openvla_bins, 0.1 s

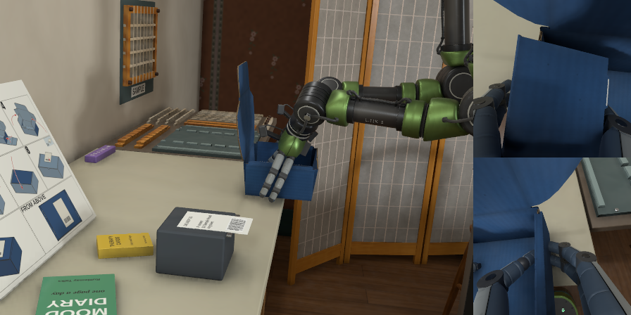R 98 1 1563, -65 72 23, 13 -19 97, 12, tips 0 -28 143, 12 1 146, -12 1 145. L 79 68 1354, -42 88 21, 10 -18 98, 119, tips 0 69 146, 12 -66 147, -12 -68 147. Base. Camera 1209, 6 -97 -24

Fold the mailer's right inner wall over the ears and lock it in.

128 128 128 128 128 128 0 128 128 128 128 128 128 128 128 128 128 128 128 128 128 128 208 128 127 128 128 128 128 128 128 128 128 128 128
